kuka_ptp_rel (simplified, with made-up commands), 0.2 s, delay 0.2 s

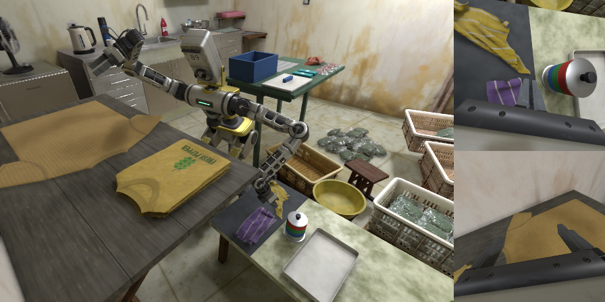R joints 130 33 -77 86 60 -106 -120, 515 -226 750, 81 -35 -46, -39 -92 1, 110. L joints 27 84 -67 107 62 -83 5, 215 498 114, -35 35 -87, 48 86 16, 4. Torso joints 116. Base. Camera 1018 773 1003, -68 -47 -56, -56 83 -2

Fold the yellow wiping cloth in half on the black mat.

R: PTP_REL {A1 0.01, A2 -0.03, A3 -0.01, A4 -0.08, A5 0.00, A6 0.02, A7 -0.04}
L: PTP_REL {A1 -9.28, A2 -1.28, A3 9.01, A4 1.17, A5 -3.57, A6 -0.98, A7 -1.29}
L: GRIP(7.1)
